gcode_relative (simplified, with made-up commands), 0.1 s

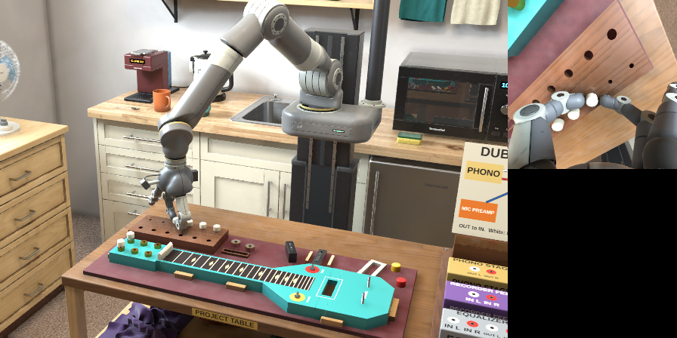R 547 -281 47, -4 -4 -100, -68 -73 5, 24, tips 0 -25 158, 30 125 157, 0 23 160, -30 124 157. Base. Camera 1970 448 809, -88 -31 -35, -34 94 2

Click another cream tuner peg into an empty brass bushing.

G91 G1 X0.0 Y0.0 Z0.0 A0.0 B0.0 C0.0 S17.0
M100 (middle) 0.0 -1.3 0.0
